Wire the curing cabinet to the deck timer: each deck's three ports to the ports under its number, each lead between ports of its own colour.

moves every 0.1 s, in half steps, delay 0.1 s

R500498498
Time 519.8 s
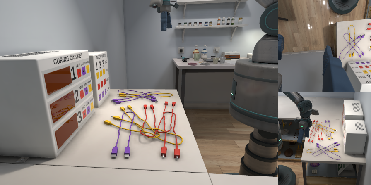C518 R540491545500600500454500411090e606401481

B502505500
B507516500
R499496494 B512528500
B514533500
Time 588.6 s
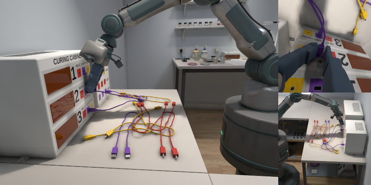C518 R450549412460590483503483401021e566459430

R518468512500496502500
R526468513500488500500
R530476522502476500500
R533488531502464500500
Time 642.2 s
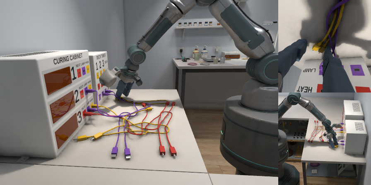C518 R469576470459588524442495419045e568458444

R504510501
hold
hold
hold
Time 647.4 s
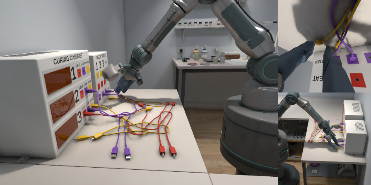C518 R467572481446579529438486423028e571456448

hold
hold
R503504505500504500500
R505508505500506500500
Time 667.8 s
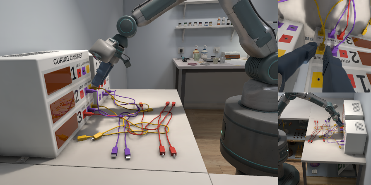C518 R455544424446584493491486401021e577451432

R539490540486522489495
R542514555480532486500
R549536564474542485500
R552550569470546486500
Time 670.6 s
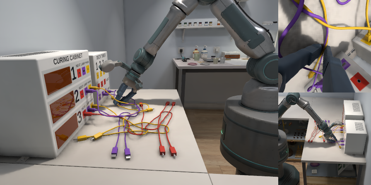C518 R468578451445583489425446461010e570457446

hold
hold
hold
hold
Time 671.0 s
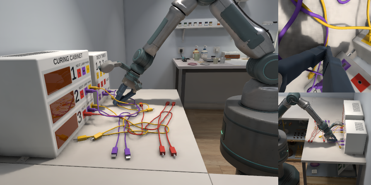C518 R468579451445583489425446461000e569457446

hold
R504494501
R506490501
R508484502
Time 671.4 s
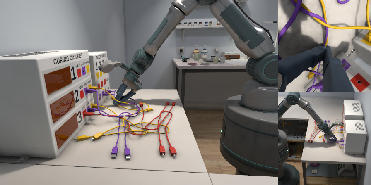C518 R468578451445583489425446461000e570457446

R508482502
R506484501
hold
hold
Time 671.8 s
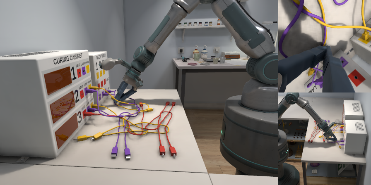C518 R469576451445583489425446461000e572455446

hold
hold
R513490496505494495513
R520482492510490490500
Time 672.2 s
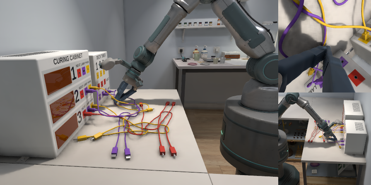C518 R470575451447584489425447459000e572455446

R520478490517484487500
R516484491523480486500
R509492496526484491500
R505496497529490497500
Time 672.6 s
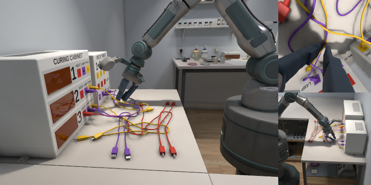C518 R473572449455589497427462444013e574453442

R501498496528494503500
R499498496525498507500
R498498498520500510500
R498498498518502512500
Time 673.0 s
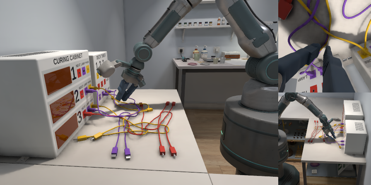C518 R472573448452587513430470436013e574453437

R498498498514502511500
R500500498509502508500
hold
hold
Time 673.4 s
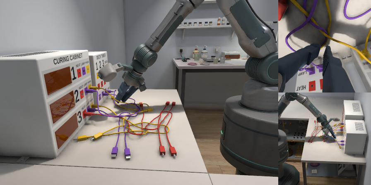C518 R472573448447583519431471434013e574453435

R502496502
hold
hold
R498506502
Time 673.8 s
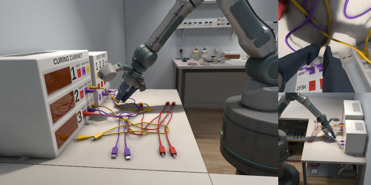C518 R471573448447583519431471434013e574453435

R491514502
R489516504
R493512505
R495510503
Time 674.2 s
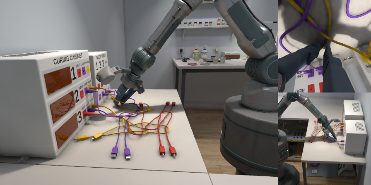C518 R469576449447583519430471434013e571455435

R498508502
R499504504
R503500505
hold
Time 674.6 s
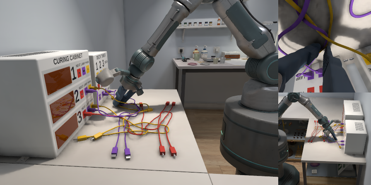C518 R469578449447583519430471434013e570456436

hold
hold
hold
R504498501
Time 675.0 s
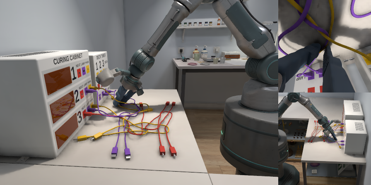C518 R469578449447583519430471434013e570456436

R504500501
hold
R502502500
hold
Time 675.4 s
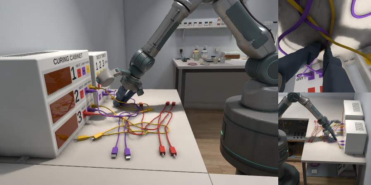C518 R469578449447583519431471434013e569456436

R502498500
hold
hold
hold
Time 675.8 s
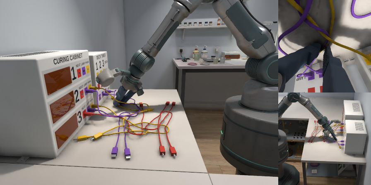C518 R469578449447583519430471434013e570456436

hold
hold
R502498500500500500487
hold
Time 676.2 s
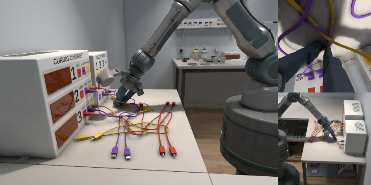C518 R469578449447583519430471434013e569456436

hold
hold
hold
R504496499
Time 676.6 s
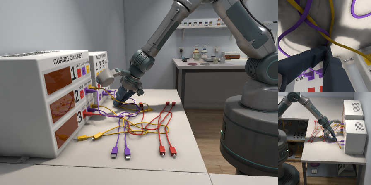C518 R469578449447583519430471434000e569456436

R506492499
R511486498
R513482498
hold
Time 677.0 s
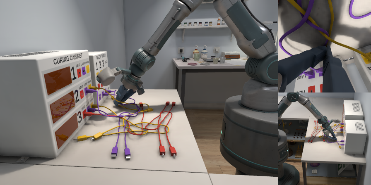C518 R470576449447583519430471434000e571455435

hold
R502498500
hold
R504492501500498500500
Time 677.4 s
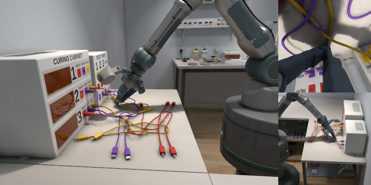C518 R470576449447583519430471434000e572454435

R504480499498494500500
R505468497498490498500
R507468495499484496500
R507476493497478493500
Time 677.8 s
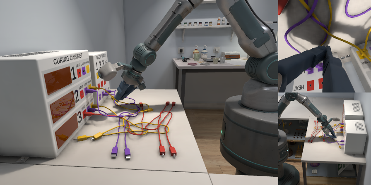C518 R471571448448584515435472430000e575452436

R507482493497474493500
R510488492497470493500
R510492490498468491500
R510492488498464491500
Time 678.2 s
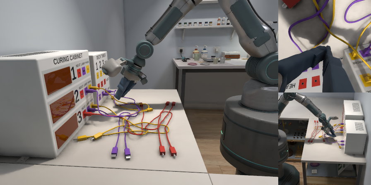C518 R473569446451587502449474418000e577451439

R513490484498456489500
R518490481498448487500
R520492481501444486500
R518494483501444484500
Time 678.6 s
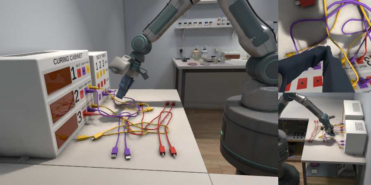C518 R476567442461591486480476405000e577451442

R519496485503446484500
R519498485505446485500
R521496486505444487500
R521496486507446487500
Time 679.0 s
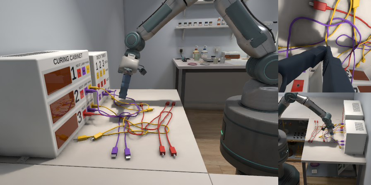C518 R479567439479595477517480404000e572454443

R521496488509446487500
R519498487510446488500
R518498489510446488500
R518498489512446490500
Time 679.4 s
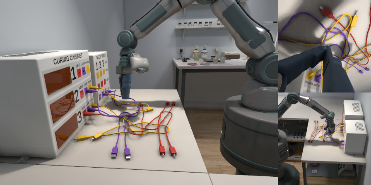C518 R483567436497598479553483417000e568458441

R518500489512448492500
R518500491511452494500
R516502493511458494500
R513508494509468496500
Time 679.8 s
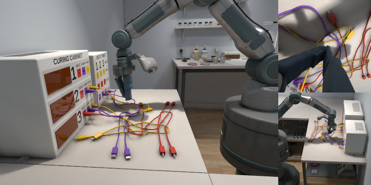C518 R486567434508599488578487439000e566460438

R509514496507478497500
R506516499504486499500
R504508501502494500500
R502500500
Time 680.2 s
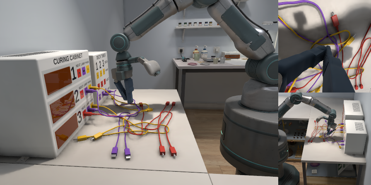C518 R487571434511599493585487449000e564461436

hold
hold
R500512500
R498526500
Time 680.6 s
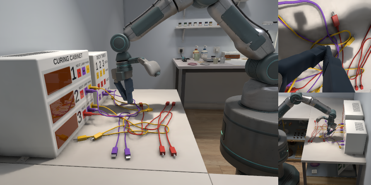C518 R487572434510599493585488448000e564461436

R496528501
R495520503
R497512504
R502508502
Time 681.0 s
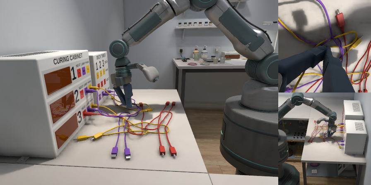C518 R486577434511599493585487448000e561464436

hold
hold
hold
R502498500
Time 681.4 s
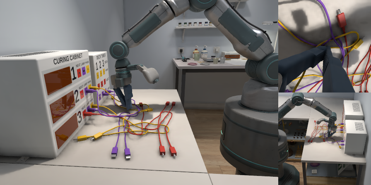C518 R486578434510599493585488448000e561464436

R502502500
R502504500
R502504500
R502502500
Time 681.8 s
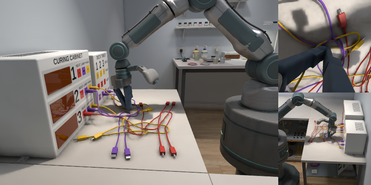C518 R486579434510599493585487448000e560465436

R502504500
hold
R502498500
hold
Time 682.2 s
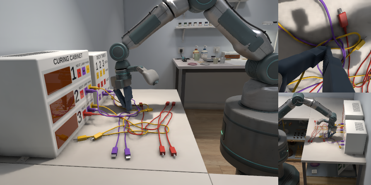C518 R486579434510599493585488448000e560465436

hold
hold
hold
hold
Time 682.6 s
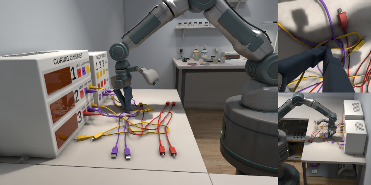C518 R486579434510599493585487448000e560465436

R504498499
R509498498
R515498495
R520498492
